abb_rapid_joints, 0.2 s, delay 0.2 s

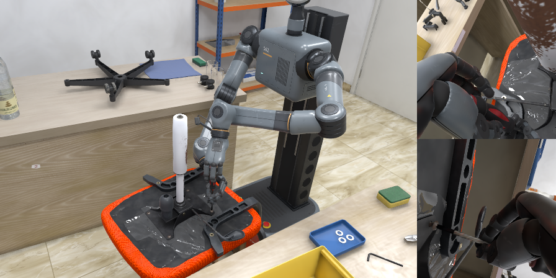R joints 35 -1 -45 43 -76 35 17, 564 219 697, 68 52 -51, -61 79 0, 0, tips 17 43 123, 24 53 125, 6 47 125, -13 47 120. L joints 54 62 -68 114 44 -92 114, 573 226 830, -6 -7 -100, -65 -75 9, 31, tips 17 -22 123, 26 -72 125, 6 -66 124, -13 -40 66. Torso joints 585. Camera 1092 1025 1584, -45 -71 -54, -86 52 3
T_ROB_R: MoveAbsJ [35.2,-1.1,-45.3,43.3,-75.6,34.8,17.0], vmax, fine, tool0;
T_ROB_R: g_MoveTo 0.0;
T_ROB_R: Set_thumb [17.0,42.9,123.2];
T_ROB_R: Set_index [24.0,52.6,125.0];
T_ROB_R: Set_middle [5.6,47.4,124.9];
T_ROB_R: Set_ring [-12.6,47.2,120.5];
T_ROB_L: MoveAbsJ [53.9,62.4,-68.3,113.9,44.0,-92.0,113.5], vmax, fine, tool0;
T_ROB_L: g_MoveTo 30.8;
T_ROB_L: Set_thumb [16.7,-22.0,123.4];
T_ROB_L: Set_index [25.8,-72.2,125.0];
T_ROB_L: Set_middle [5.6,-66.4,124.4];
T_ROB_L: Set_ring [-13.1,-40.2,66.5];
Set_torso [584.6];

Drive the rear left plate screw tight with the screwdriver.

T_ROB_R: MoveAbsJ [35.1,-1.4,-45.2,42.9,-75.4,34.8,16.4], vmax, fine, tool0;
T_ROB_R: Set_thumb [18.0,48.8,120.9];
T_ROB_R: Set_index [23.9,47.3,122.9];
T_ROB_R: Set_middle [5.6,44.7,123.4];
T_ROB_R: Set_ring [-12.7,47.0,120.5];
T_ROB_L: MoveAbsJ [51.7,70.7,-69.8,118.4,40.7,-73.5,95.5], vmax, fine, tool0;
T_ROB_L: g_MoveTo 5.4;
T_ROB_L: Set_thumb [17.6,-40.5,119.5];
T_ROB_L: Set_index [24.7,-62.4,122.9];
T_ROB_L: Set_middle [5.6,-63.0,122.0];
T_ROB_L: Set_ring [-13.1,-40.2,63.5];
Set_torso [587.1];
